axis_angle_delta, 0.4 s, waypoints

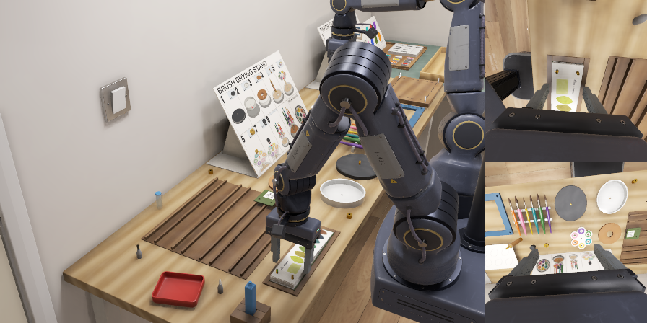R 441 -335 270, 0 0 -100, 0 100 0, 110. L 321 234 32, 0 0 -100, 100 0 0, 67. Camera -48 1055 790, 45 -75 -48, -86 -51 -2

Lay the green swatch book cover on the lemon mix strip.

right position: 0.0 0.0 0.0
left position: 3.1 -4.1 1.9; rotation: -0.16 -0.92 -0.36 0.1
